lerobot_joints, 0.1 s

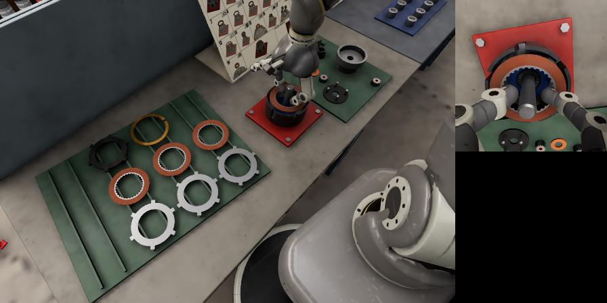R joints 52 27 33 124 -36 42 -7, 461 -171 95, 0 0 -100, 100 -8 0, 29, tips 0 -29 174, 30 125 157, 0 23 176, -30 125 157. Torso joints 813. Base. Camera 137 269 670, 41 -29 -86, -60 -80 -2
{"j1.pos": 52.4, "j2.pos": 26.9, "j3.pos": 33.5, "j4.pos": 123.8, "j5.pos": -36.4, "j6.pos": 41.8, "j7.pos": -7.1, "grip.pos": 19, "thumb_x.pos": 0.0, "thumb_y.pos": -29.1, "thumb_z.pos": 174.0, "index_x.pos": 30.3, "index_y.pos": 124.6, "index_z.pos": 157.1, "middle_x.pos": 0.0, "middle_y.pos": 23.5, "middle_z.pos": 176.4, "ring_x.pos": -30.3, "ring_y.pos": 124.9, "ring_z.pos": 156.9, "t1.pos": 813.1, "forward.pos": 0.0, "left.pos": 0.0, "turn_left.pos": 0.0}

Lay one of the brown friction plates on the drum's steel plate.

{"j1.pos": 51.7, "j2.pos": 27.7, "j3.pos": 32.7, "j4.pos": 123.9, "j5.pos": -37.0, "j6.pos": 40.7, "j7.pos": -6.2, "grip.pos": 82, "thumb_x.pos": 0.0, "thumb_y.pos": -70.0, "thumb_z.pos": 176.0, "index_x.pos": 30.3, "index_y.pos": 124.9, "index_z.pos": 157.2, "middle_x.pos": 0.0, "middle_y.pos": 78.4, "middle_z.pos": 176.8, "ring_x.pos": -30.3, "ring_y.pos": 124.4, "ring_z.pos": 157.1, "t1.pos": 813.1, "forward.pos": 0.0, "left.pos": 0.0, "turn_left.pos": 0.0}
